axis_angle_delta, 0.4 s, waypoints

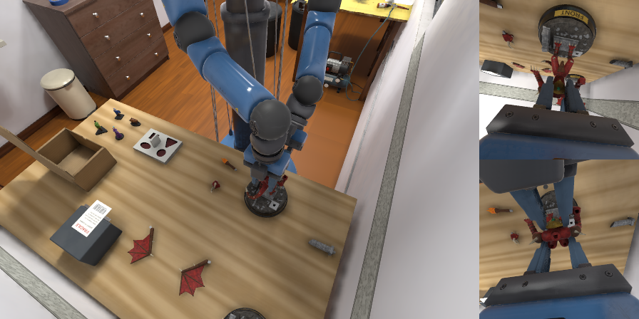R 502 26 142, 3 -1 -100, 52 85 1, 37. L 457 53 135, 65 -42 -63, 54 84 -1, 24. Base. Camera 801 -22 687, -56 -2 -83, 2 100 -4

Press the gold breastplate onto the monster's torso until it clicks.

right position: -1.1 0.7 -0.2; rotation: 0.47 0.86 0.20 2.1; gripper: 0.0
left position: 1.3 -0.7 0.0; rotation: -0.25 -0.97 0.00 1.1; gripper: 0.0
base: 0.0 0.0 0.0
